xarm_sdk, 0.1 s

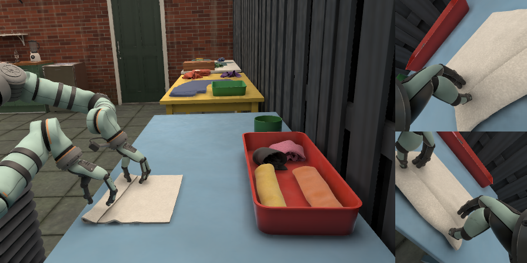R 474 -79 42, 0 0 -100, 100 -1 0, 36, tips 13 15 104, 18 64 105, 4 63 105. L 520 94 16, -7 0 -100, -100 1 7, 23, tips 13 -22 105, 18 -58 105, 3 -58 105. Base. Camera 764 -780 425, -5 96 -29, 100 4 -4
right.set_servo_cartesian([473.5, -79.1, 42.2, 179.7, 0.1, 89.4])
right.set_gripper_position(376)
right.move_thumb(12.6, 15.3, 104.2)
right.move_index(17.7, 63.7, 105.2)
right.move_middle(3.8, 63.5, 105.3)
left.set_servo_cartesian([520.0, 94.4, 15.9, 175.7, 0.1, -90.7])
left.set_gripper_position(243)
left.move_thumb(12.6, -22.1, 104.7)
left.move_index(17.7, -57.8, 105.2)
left.move_middle(3.4, -57.8, 105.0)
base.move(0.0, 0.0, 0.0)

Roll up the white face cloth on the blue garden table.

right.set_servo_cartesian([473.9, -79.0, 42.1, 179.8, 0.1, 89.4])
right.set_gripper_position(379)
right.move_thumb(12.7, 14.9, 104.2)
right.move_index(17.7, 63.9, 105.2)
right.move_middle(3.8, 63.4, 105.3)
left.set_servo_cartesian([516.9, 94.4, 13.3, 176.4, 0.1, -90.7])
left.set_gripper_position(394)
left.move_thumb(12.6, -12.1, 104.7)
left.move_index(17.7, -65.8, 105.2)
left.move_middle(3.4, -65.8, 105.0)
base.move(0.0, -0.2, 0.0)
